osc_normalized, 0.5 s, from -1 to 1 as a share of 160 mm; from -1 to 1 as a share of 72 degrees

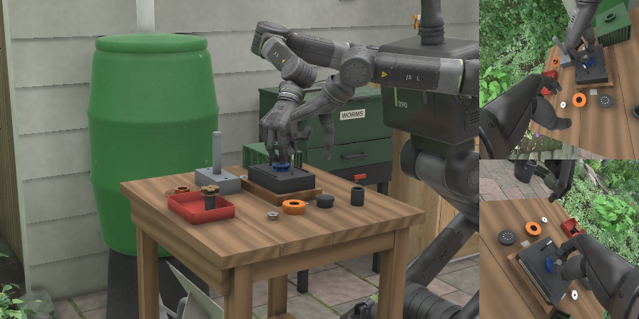R 529 -3 94, 0 3 -100, 90 43 1, 4, tips 14 38 124, 24 55 125, 6 59 124, -10 43 56, -22 41 50. L 571 168 153, 0 0 -100, -51 86 0, 66, tips 15 -6 125, 24 -87 126, 7 -87 126, -10 -41 66, -21 -39 59. Base. Camera 1424 1340 519, -48 -84 -26, -87 50 1

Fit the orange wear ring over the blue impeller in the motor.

[-0.004, 0.003, -0.004, 0.000, 0.000, 0.000, 1.00, 0.000, 0.000, 0.000, 0.000, 0.000, 0.000, 0.000, 0.000, 0.000, 0.000, 0.000, 0.000, 0.000, 0.000, 0.000, 0.000, 0.000, 0.000, 0.000, 0.000, 0.000, -0.38, 0.000, 0.000, 0.000, 0.000, 0.000, 0.000, 0.000, 0.000, 0.000, 0.000, 0.000, 0.000, 0.000, 0.000, 0.000, 0.000, 0.000, 0.000]
